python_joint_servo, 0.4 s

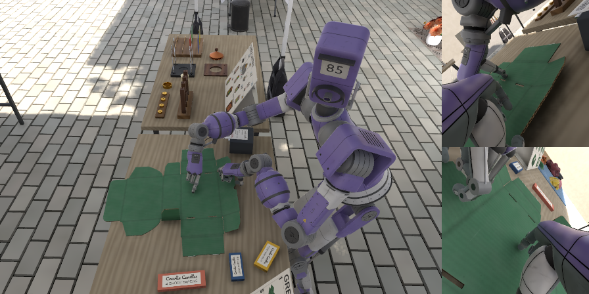R joints 59 34 -35 86 73 -69 -68, 537 -137 12, 24 1 -97, 7 100 2, 73, tips 9 -14 121, 15 104 124, 6 44 74, -10 40 66. L joints 50 14 -65 119 2 -80 39, 380 -100 27, 10 -7 -99, -83 54 -12, 27, tips 15 -18 106, 16 -77 108, 6 -44 74, -10 -40 66. Torso joints 429. Base. Camera 574 856 1108, -12 -73 -67, -99 14 1
right.servo_j([1.038, 0.592, -0.608, 1.506, 1.276, -1.200, -1.184])
right.gripper.move(0.073)
right.move_thumb(0.009, -0.014, 0.121)
right.move_index(0.015, 0.104, 0.124)
right.move_middle(0.006, 0.044, 0.074)
right.move_ring(-0.010, 0.040, 0.066)
left.servo_j([0.873, 0.248, -1.131, 2.073, 0.038, -1.389, 0.685])
left.gripper.move(0.027)
left.move_thumb(0.015, -0.018, 0.106)
left.move_index(0.016, -0.077, 0.108)
left.move_middle(0.006, -0.044, 0.074)
left.move_ring(-0.010, -0.040, 0.066)
torso.move(0.429)
base.move(0.000, 0.000, 0.000)

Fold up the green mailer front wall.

right.servo_j([1.027, 0.578, -0.628, 1.464, 1.272, -1.202, -1.213])
right.gripper.move(0.058)
right.move_thumb(0.022, -0.008, 0.123)
right.move_index(0.024, 0.092, 0.127)
left.servo_j([0.894, 0.252, -1.118, 2.081, 0.053, -1.385, 0.682])
left.gripper.move(0.025)
left.move_thumb(0.012, -0.018, 0.104)
